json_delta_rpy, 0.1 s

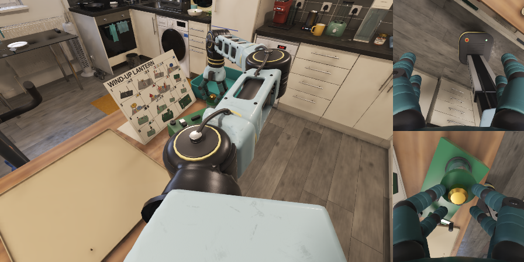R 75 -748 186, 3 8 -100, -95 32 0, 34, tips 18 -25 131, 19 26 131, -19 25 131, -19 -25 131. L 328 226 344, 0 0 -100, 0 -100 0, 112, tips 19 66 131, 19 -66 131, -19 -66 131, -19 66 131. Base. Head -83 44. Camera 61 -83 622, 9 -71 -69, -99 -12 0

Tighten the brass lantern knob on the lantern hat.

{"right": {"position": {"x": -1.9, "y": -0.7, "z": -0.1}, "rotation": {"roll": -0.2, "pitch": 0.0, "yaw": 12.5}}}
